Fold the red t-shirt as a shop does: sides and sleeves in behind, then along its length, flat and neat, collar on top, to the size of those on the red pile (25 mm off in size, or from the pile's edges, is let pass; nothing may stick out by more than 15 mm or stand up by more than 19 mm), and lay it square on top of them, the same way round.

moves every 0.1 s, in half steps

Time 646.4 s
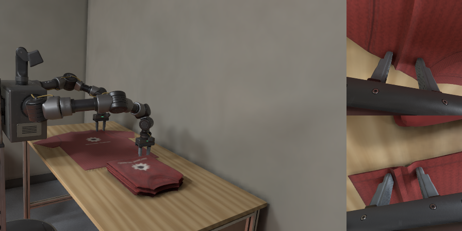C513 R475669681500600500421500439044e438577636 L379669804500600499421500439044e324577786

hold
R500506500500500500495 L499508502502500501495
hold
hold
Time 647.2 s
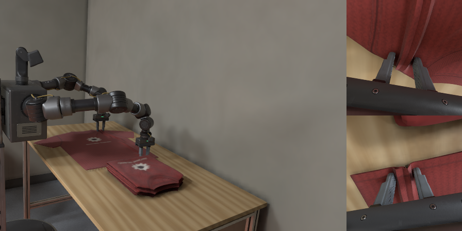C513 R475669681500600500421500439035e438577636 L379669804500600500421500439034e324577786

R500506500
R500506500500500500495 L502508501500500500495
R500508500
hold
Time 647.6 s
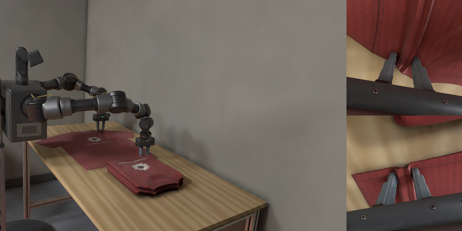C513 R475669681500600500421500439030e438577636 L379669804500600500421500439029e324577786

L499506502
R502508501500500500494 L499508502500500500494
hold
R501506498
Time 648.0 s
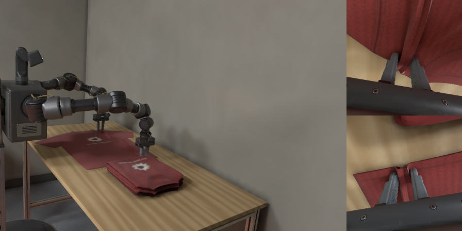C513 R475669681500600500421500439024e438577636 L379669804500600500421500439024e324577786

hold
R500508500499500502495 L502506501500500500495
hold
L501508503
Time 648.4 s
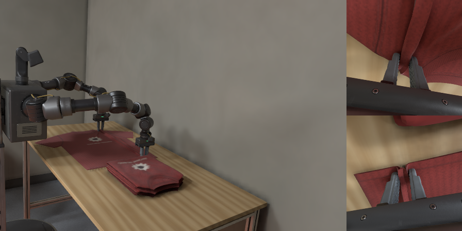C513 R475669681500600500421500439020e438577636 L379669804500600500421500439019e324577786

hold
R502508501500500500495 L502508501500500500495
hold
hold
hold
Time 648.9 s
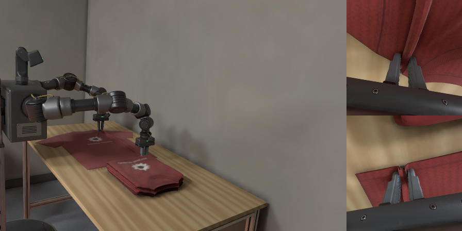C513 R475669681500600500421500439015e438577636 L379669804501600500421500439015e324577786

R500508500500500500495 L501506503500500500495
hold
L500508500
hold
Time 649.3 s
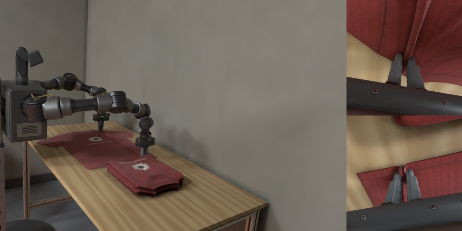C513 R475669681500600500421500439010e438577636 L379669804501600500421500439010e324577787

R501506498499500502497 L502508501499500502497
L502508501499500502497
R502508501
hold
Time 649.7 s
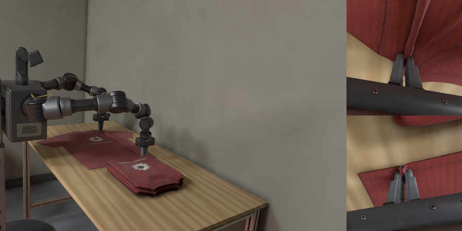C513 R475669681500600500421500439007e438577636 L379669804500600499421500439006e324577786

L499506502
hold
L502508501
R501508498
hold
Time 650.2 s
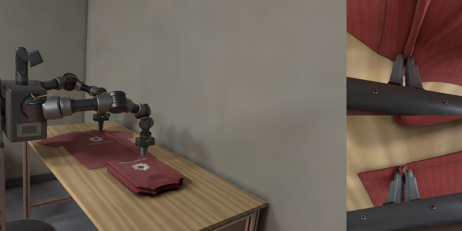C513 R475669681500600500421500439007e438577636 L379669804500600499421500439006e324578786

hold
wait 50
R503502499 L500502500
R503496499 L500496500
R500486500 L501486503
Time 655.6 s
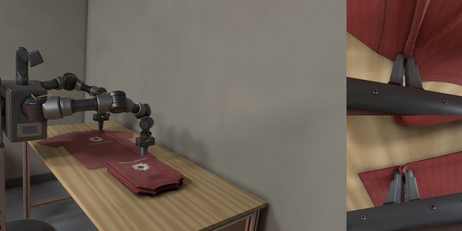C513 R475668681500600500421500439007e438577636 L379668804500600499421500439006e324577786

R500474500 L499472502
R499462497 L498462499
R499458497 L500458500
R500456500 L500458500
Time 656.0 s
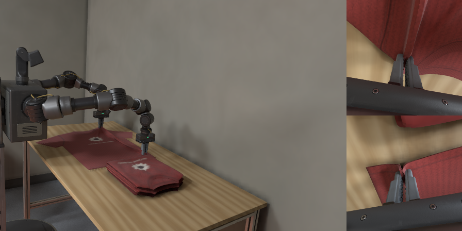C513 R475661681500600500421500439007e437573635 L379661804500600499421500439006e323573786

R500458500 L500456500
R502456501 L500456500
R500456500 L499456502502500501500
R500456500 L500456500
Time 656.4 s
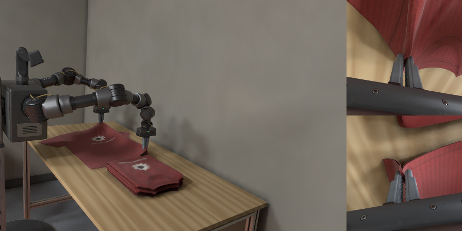C513 R475652681500600500421500439007e436567635 L380652804500600500421500439006e322567785

R501458498 L500456500
R501456498 L500458500
R500456500 L500456500
R500456500 L498458499
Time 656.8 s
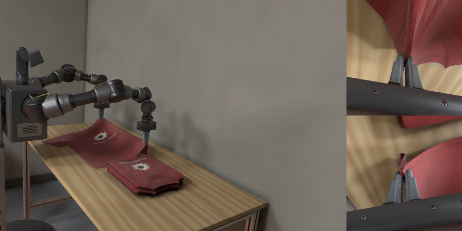C513 R475643681500600500421500439007e434562635 L380643804500600500421500439006e322561783

R500458500 L499456502
R500464500 L499464502
R500470500 L500468500e500472487
R501478498 L500478500e497478489
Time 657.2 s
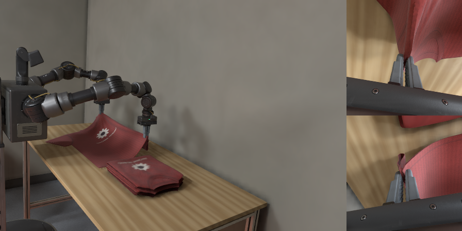C513 R475635681500600500421500439007e433558636 L380635804500600500421500439006e322556780

R501484498 L500484500e499486493
hold
hold
hold
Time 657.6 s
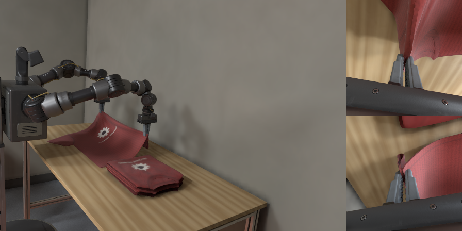C513 R475633681500600500421500439007e432557637 L380633804500600500421500439006e322554779

hold
hold
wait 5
R504494505502498496500 L504494505502500496500
R511490508503498495500 L511490508505500496500
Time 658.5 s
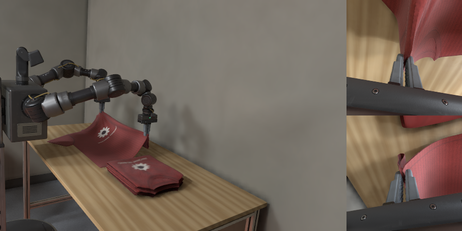C513 R476632682501600501421501438007e432556637 L380632805501600501421502439006e322554780

R519484515505500491500 L518486514506500492500
R527482521509500487500 L525482520508500489500
R536476526513500484500 L535474528513500484500
R540470531514500482500 L542470532515500481500
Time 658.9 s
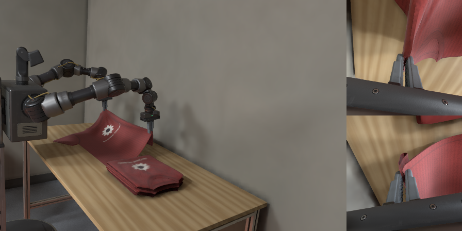C513 R482628686510599508422513439007e432555636 L387628810510599509421513440006e322553779

R542468532515500481500 L544468533515500481500
R544468533515500481500 L543470534515500481500
R544470533515500481500 L543470534515500481500
R546470534516500479500 L543468534515500481500
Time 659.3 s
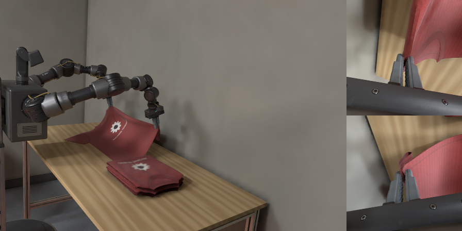C513 R492622693524595518425530441007e431555636 L396621817524595519425530442006e322552779

R544470533516500479500 L543470534515500481500
R544468533515500481500e496494503 L543470534515500481500
R544468533515500481500 L543470534515500481500
R543468534513500480500 L543470534515500481500
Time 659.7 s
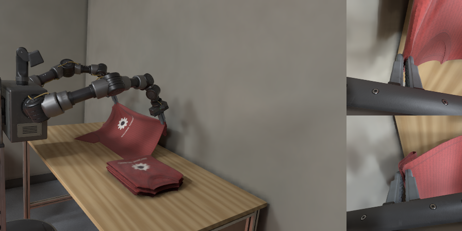C513 R501615701537589528430546445007e431554637 L405615824537589528430546446005e322552778

R539474530512500482500 L537472529514500482500
R532478524510500485500 L531476523510500485500
R523482517508500489500 L522482519508500489500
R515488510506500492500 L514490512506500492500
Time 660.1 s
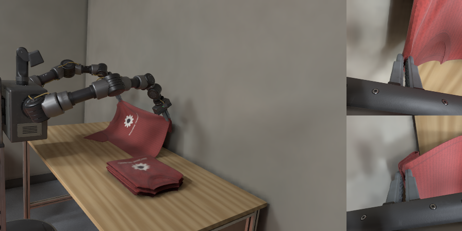C513 R507611706545583534435556449007e431555638 L411611829545583535435556450005e323553778

R507494504 L506494506
R502498501
L500498500
hold
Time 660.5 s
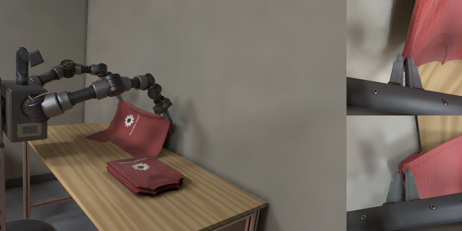C513 R508610706546582535436557449007e431555638 L412610829546582535435558450005e323554778

hold
hold
R500496500 L500496500
R500488500e500488500 L500488500e501488498
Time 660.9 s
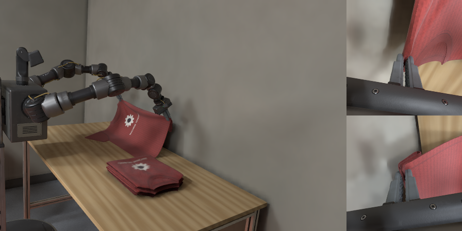C513 R508610706546582535436557449007e431555638 L412610829546582535435558450005e323554778

R500478500e501478498 L498480499e500478500
R499470497e501470498 L498470499e499470502
R499466497e501464498 L498464499e500466500
R500456500e500458500 L500456500e501458498
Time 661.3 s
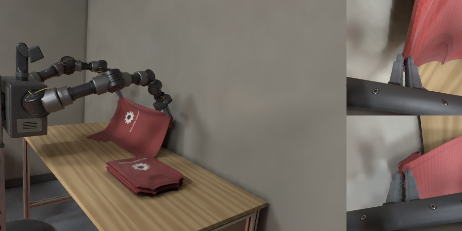C513 R508605706546582535436557449007e431549638 L412604829546582535435558450005e323548778

R500450500e499454502 L500450500e501454498
R498444499e496452503 L498444499e502452496
R498450499e497456501 L498452499e501456498
R500458500e500460500 L498458499e501460498
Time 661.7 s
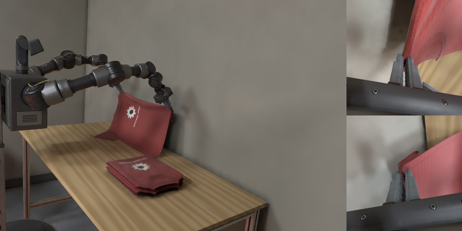C513 R507593706546582535436557449007e431540638 L412593829546582535435558450005e323538778

R501462498e500460500 L500462500e500460500
R501460498e501460498 L502460501e500460500
R500458500e501460498 L500460500e500460500
R500456500e500458500 L497456501e500458500
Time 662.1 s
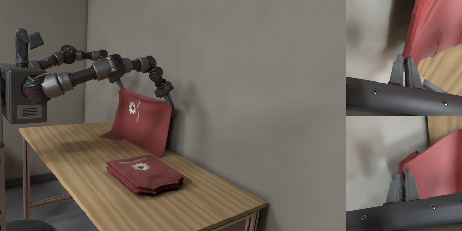C513 R508584706546582535436557449007e431531638 L412584829546582535435558450005e324529778

R498458499e500458500 L497456501e500458500
R498460499e501460498 L498460499e500460500
R500460500e501462498 L500462500e500462500
R501456498e500458500 L500456500e500458500
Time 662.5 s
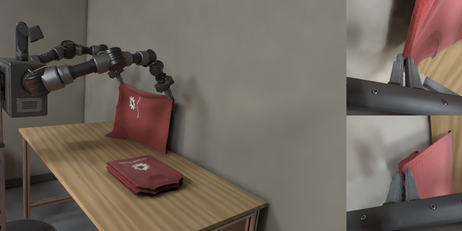C513 R508575706546582535436557449007e431522638 L412576829546582535435558450005e324521778

R501458498e500458500 L498456499e500458500
R500458500e500458500 L498458499e500458500
R498456499e500458500 L497458501e500458500
R500456500e500458500 L500458500e500458500
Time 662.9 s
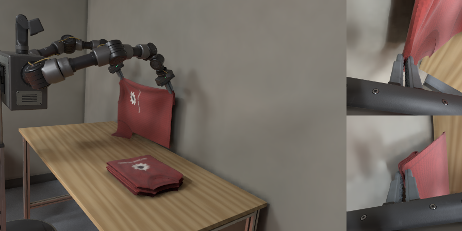C513 R508567706546582535436557449007e431513638 L412568829546582535435557450005e323512778

R500460500e501460498 L500460500e500460500
R500460500e501458498 L500458500e500460500
R499456497e501456498 L498456499e500458500
R499454497e500458500 L498456499e500458500
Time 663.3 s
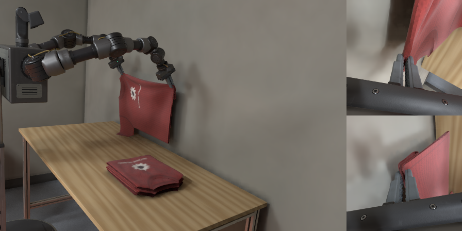C513 R508559706546582535436557449007e431504638 L412559829546582535435557450005e324503778

R498460499e500460500 L498460499e500460500
R500462500e500462500 L498460499e500460500
R500462500e500462500 L500460500e500460500
R500460500e500460500 L499458502e500460500
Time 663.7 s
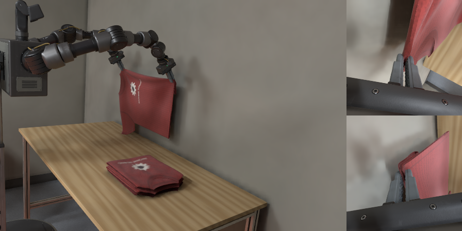C513 R508549706546582535436557449007e431496638 L412549829546582535435558450005e323494778

R498458499e501460498 L500460500e500460500
R498458499e501460498 L498460499e500460500
R498458499e500460500 L498460499e500460500
R500460500e500460500 L498460499e500462500
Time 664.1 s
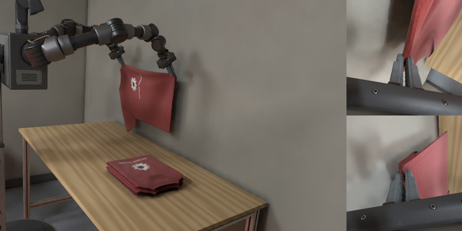C513 R508541706546582535436557449007e431488638 L412541829546582535435558450005e324486778

R500466500e501462498 L498464499e499462502
R500472500e505466496 L499472502e498466504
R501482498e505478496 L499482502e500476504
R501490498 L500490500
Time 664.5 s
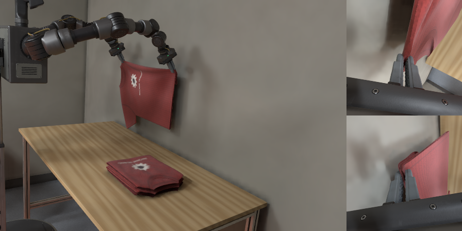C513 R508536706546582535436557449007e431481638 L412536829546582535435558450005e323479778

hold
hold
L498498499
hold
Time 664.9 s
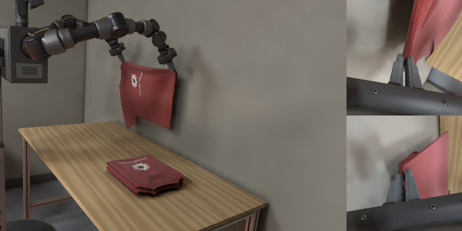C513 R508536706546582535436557449007e431481638 L412536829546582535435557450005e323479778

hold
R498498499
hold
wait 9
R496504498 L496504498
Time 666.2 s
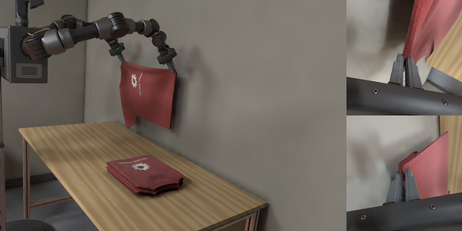C513 R508536706546582535436557449007e431481638 L412536829546582535435558450005e323479778

R493510496 L493510496
R489518492 L489518492
R484526487 L484526487
R478532481502502501500 L477532483
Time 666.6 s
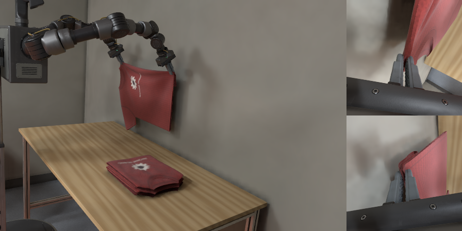C513 R506540705546582535436557449007e433481633 L410540828546582535435558450005e320479781

R471534478 L472534480499498502500
R469532474499500502500 L468532476
R465530472498500504500 L465530472498500504500
R463530471498500504500 L463528471
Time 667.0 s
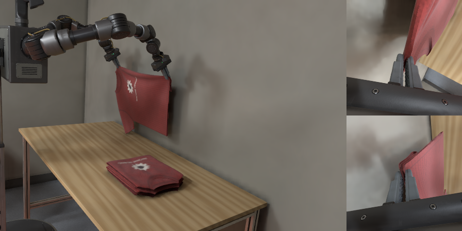C513 R500546700545582535435557450007e436483623 L405546824544582535435557449005e313479786

R463530471498500504500 L462530473496500503500
R465530472496500503500e504500468 L464530474496500503500
R467532473496500503500e502500471 L464532474498500504500
R466532475497498505500 L466534475498500504500
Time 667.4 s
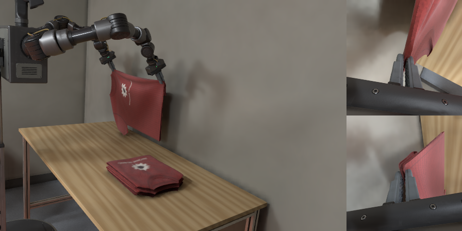C513 R492554694543584533433554449007e437483616 L396553817543584534434554448005e307480790

R468532476 L468534476495500504500
R468534476498500504500 L469534474495500504500
R469536474496500503500 L469534474
R469536474495500504500 L468536476498500504500
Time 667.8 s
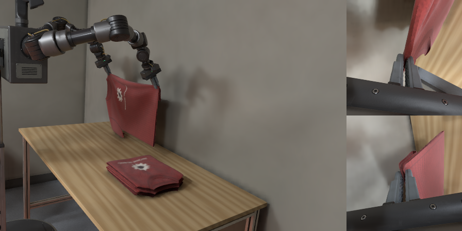C513 R485561688541586532432552447007e438486610 L389561812541586532433552447005e303482793

R469536474 L467536478497500505500
R468536476497500505500 L468536476497500505500
R469536477 L468536476495500504500
R469534477498500504500 L468536476
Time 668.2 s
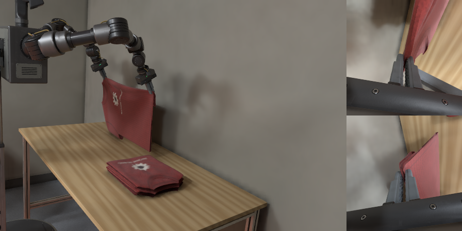C513 R478569683538587530431549447007e439489606 L383569807538588530431548446005e300485795

R469536474496500503500e502508488 L468536476498500504500
R469536474495500504500 L468536476498500504500
R469536477 L469536477497500505500
R469538477497500505500 L469536477497500505500
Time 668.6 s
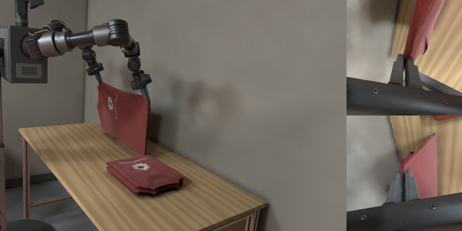C513 R472577678536589528430546446007e440492602 L376577802536589528430545445005e298488797

R470536475 L469536477496500503500
R470536475496500503500 L469538477496500503500
R468536476496500503500 L468538476497500505500
R468536479497500505500 L469536477498500504500
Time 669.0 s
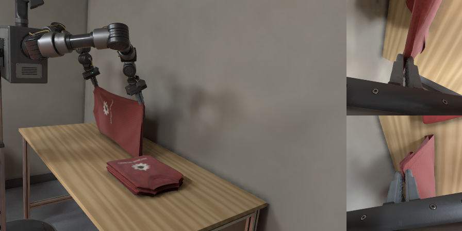C513 R465585673534590526429543445007e440495600 L370585797533591526429542444005e297492798

R469538477497500505500 L469538477496500503500e490530510
R470538475e504532484 L471536478496500503500e490534510
R472536476496500503500e504532484 L471536478497500505500
R470538475495500504500e503526490 L469538477
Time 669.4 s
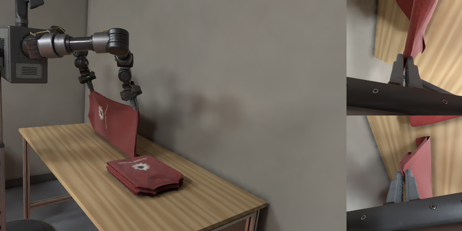C513 R459593668531592524427540444007e441501597 L363593792531592524428539443005e295498800

R469538477e502522492 L469538477498500504500
R469540477498500504500e501518494 L469538477496500503500
R471538478497500505500e501518494 L471538478496500503500
R476532481 L474534481498500504500
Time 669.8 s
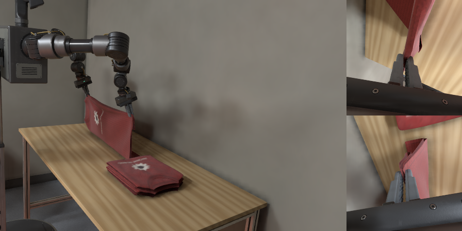C513 R453601663529593522426536443007e441506595 L357601787529593522427537443005e295503801

R479528484498500504500 L479528484498500504500
R483520489 L486520488
R490514493 L490512493499500502500
R496506495 L493506496
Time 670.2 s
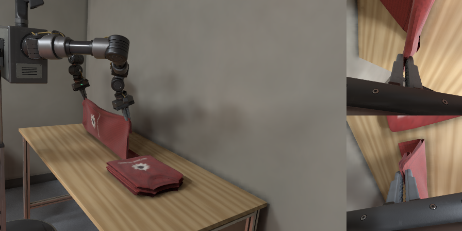C513 R449606661527594522426535443007e442509594 L354606784527594522426535442005e295506801

hold
hold
hold
hold
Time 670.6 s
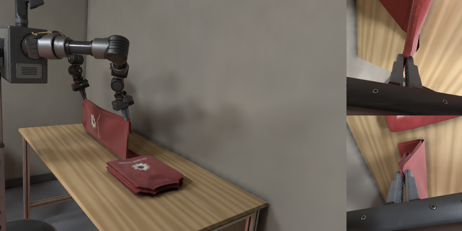C513 R449606661527594522426535443007e442509594 L353606784527594521426534442005e295506801

hold
hold
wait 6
R496502495 L495502497
R490504493 L490504493
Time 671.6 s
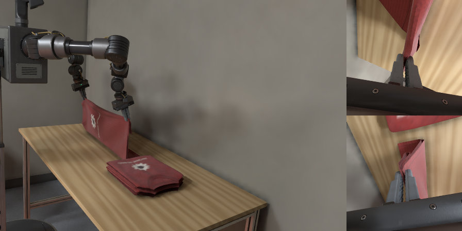C513 R449606660527594522426535443007e441509594 L353606784527594521426535442005e295506801

R484508487497500501500 L484508487499500502500
R478510481 L479510484e491518504
R473516479 L473516479e483532507
R468520476499500502500e498530478 L468520476497500501500
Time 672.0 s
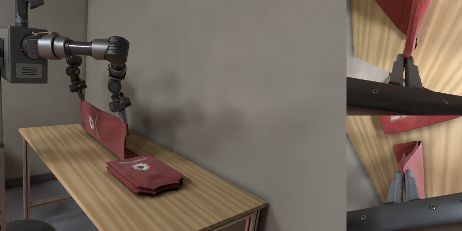C513 R446608658527594520426534442007e441510592 L350608781526594521426534442005e293510802

R468522476 L468522476
R469524474499500502500 L468524476499500502500
R470524475 L470524475
R472526476497500501500 L471526478
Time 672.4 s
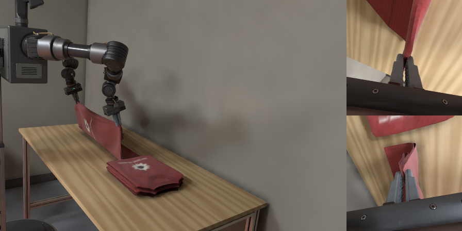C513 R438614652526595520425533442007e441516588 L342614775526595520425532442005e292515803

R471528478 L471530478499500502500
R472530480499500502500 L472530480
R473532479 L472532480
R476532478 L475532480
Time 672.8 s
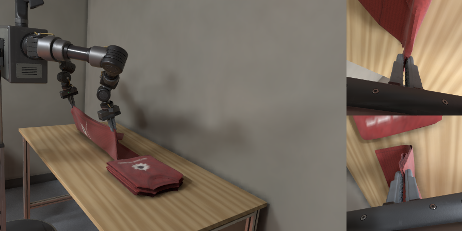C513 R432620647525595519425531442007e440521587 L336620771525595519425532442005e291521803

R475534480 L475532480499500502500e485548499
R475534480499500502500 L475532480e484546500
R472532480e492538482 L472534480e488538498
R472532480 L472534480e491532500
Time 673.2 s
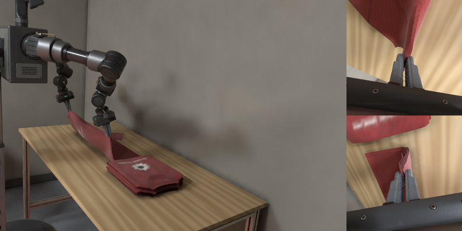C513 R427628643524595519425531442007e439528584 L331627767524595519425531441005e289530802

R473532479 L473532479e492532498
R476532478 L475532480
R475532480 L475532480
R475532480 L474532481
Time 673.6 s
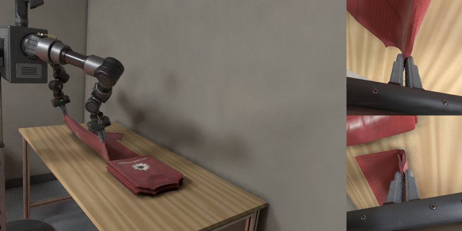C513 R422634639524595519425531442007e437534580 L326634763524595519425531441005e287537801

R474532481 L474532481
R475532480 L474532481
R475532480 L474532481
R475532480 L474534481
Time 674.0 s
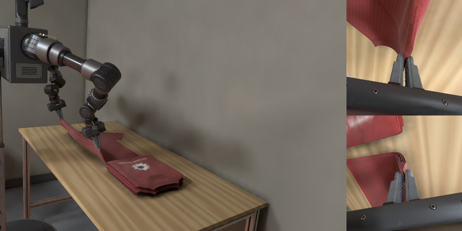C513 R416642634524595518425530442007e434540577 L320642758524595519425531441005e283545800

R475532480 L475534480
R475532480 L475532480
R476532481 L475532480
R474534481 L475534480
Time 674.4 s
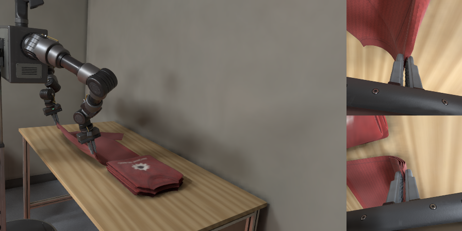C513 R410649630524595518425531442007e431546573 L315649754524595519425531441005e277552798

R475534480 L473534479e446538487
R476532481 L474532481e444536486
R474532481e476532481 L474532481
R474534481 L476532481
